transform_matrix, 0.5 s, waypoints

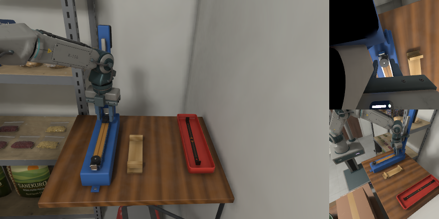R 515 415 89, 0 5 -100, 98 -20 -1, 36. Base. Camera 636 -307 575, 12 84 -53, 99 -10 7
matrix: 0.202 0.979 0.003 0.515 0.978 -0.202 0.051 0.415 0.050 -0.007 -0.999 0.089; gripper: 0.036
base: 0.000 0.000 0.000

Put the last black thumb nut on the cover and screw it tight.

matrix: -0.696 0.716 -0.044 0.518 0.716 0.698 0.038 0.416 0.058 -0.005 -0.998 0.090; gripper: 0.033
